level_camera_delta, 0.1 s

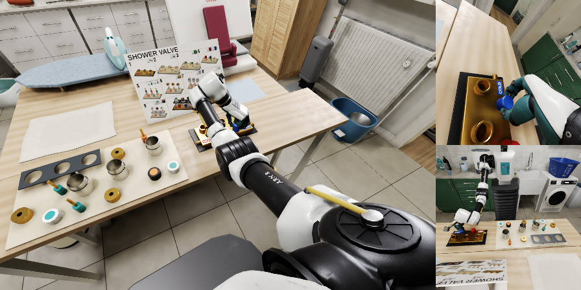R 92 571 575, 0 100 0, 99 0 -13, 24, tips 15 27 124, 24 66 125, 6 66 125, -10 44 56, -22 42 51. Base. Camera 630, 2 78 63, 100 -2 0

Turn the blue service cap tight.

R500499500500517500486t501503499i500499499m500499499r500500500l501499500 B500500500
